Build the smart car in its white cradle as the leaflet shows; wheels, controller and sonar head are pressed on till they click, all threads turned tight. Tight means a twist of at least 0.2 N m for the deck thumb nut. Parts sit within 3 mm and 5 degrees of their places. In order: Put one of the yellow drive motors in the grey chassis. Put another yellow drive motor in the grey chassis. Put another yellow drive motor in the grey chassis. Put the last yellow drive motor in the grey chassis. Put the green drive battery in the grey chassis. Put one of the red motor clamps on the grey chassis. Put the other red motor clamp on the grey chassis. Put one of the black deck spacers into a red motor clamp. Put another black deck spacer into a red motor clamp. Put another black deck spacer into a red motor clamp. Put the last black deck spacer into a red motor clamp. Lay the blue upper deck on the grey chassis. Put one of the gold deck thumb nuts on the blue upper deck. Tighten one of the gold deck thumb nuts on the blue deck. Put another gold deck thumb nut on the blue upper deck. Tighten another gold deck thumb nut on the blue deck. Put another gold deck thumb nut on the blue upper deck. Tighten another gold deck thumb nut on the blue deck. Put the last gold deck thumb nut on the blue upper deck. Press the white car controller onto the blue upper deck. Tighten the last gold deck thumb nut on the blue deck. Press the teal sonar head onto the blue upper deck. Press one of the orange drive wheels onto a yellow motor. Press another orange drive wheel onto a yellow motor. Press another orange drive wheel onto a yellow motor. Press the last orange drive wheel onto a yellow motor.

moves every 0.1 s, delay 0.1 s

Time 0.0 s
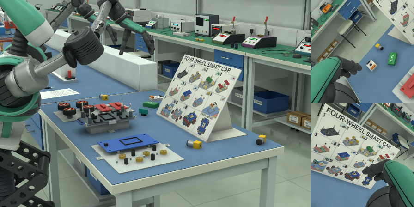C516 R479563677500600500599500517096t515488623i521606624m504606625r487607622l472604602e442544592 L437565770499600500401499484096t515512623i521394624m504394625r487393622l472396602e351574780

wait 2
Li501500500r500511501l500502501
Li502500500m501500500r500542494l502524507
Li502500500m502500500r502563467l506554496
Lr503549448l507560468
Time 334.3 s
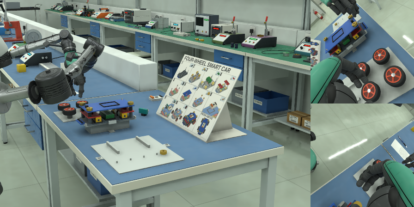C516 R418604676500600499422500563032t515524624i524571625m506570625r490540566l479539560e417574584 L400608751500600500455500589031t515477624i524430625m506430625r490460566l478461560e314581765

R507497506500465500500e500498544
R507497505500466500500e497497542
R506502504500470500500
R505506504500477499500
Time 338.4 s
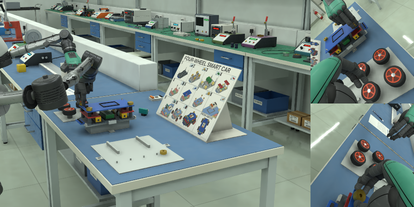C516 R423614678498600504461496592015t513532623i525562625m505563625r490542556l478541551e416577576 L400608751500600500455500589031t515477624i524430625m506430625r490460566l478461560e314581765

hold
hold
Rt508531487i497484494m500485493r500501500
R500501500500502500500t510542477i496477490m499479489
R500501500500510500500t510544475m499478488
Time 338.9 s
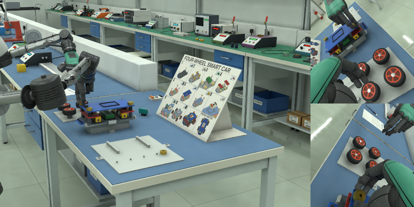C516 R423614679498600503466496594015t513532624i524562625m506562625r490542556l478542551e415577574 L400608751500600500455500589031t515477624i524430625m506430625r490460566l478461560e314581765

R499501500500519500500i497476489
R499500500501524500500e493489485
R500500500501524500500
R500500500500516500500
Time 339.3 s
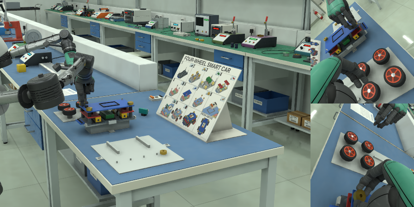C516 R422614679499600504486496599014t514532624i520563625m503560624r490543556l478542551e413574571 L400608751500600500455500589031t515477624i524430625m506430625r490460566l478461560e314581765

hold
hold
hold
R500500500500510499500
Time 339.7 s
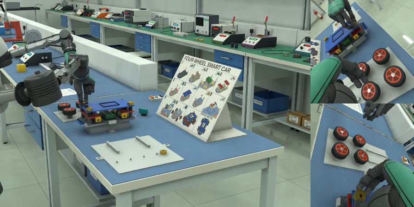C516 R422614679500600504500496600014t514533623i520563625m502560624r490543556l478542551e412572569 L400608751500600500455500589031t515477624i524430625m506430625r490460566l478461560e314581765

R500500500500520499500
R500500500500525500500t508543475i499474489m502481490
R500500500501524500500
R499500500501516500500e497490502
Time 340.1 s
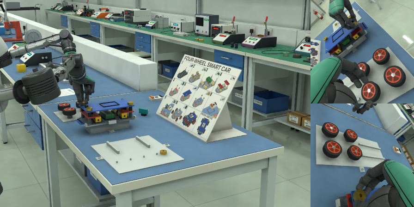C516 R423614679501600503521497598014t513533623i523562625m506561624r490543556l478542551e411570568 L400608751500600500455500589031t515477624i524430625m506430625r490460566l478461560e314581765

Ri492479490m495478488
hold
Rt512542475i491484492m497476487
R501499501500500500500
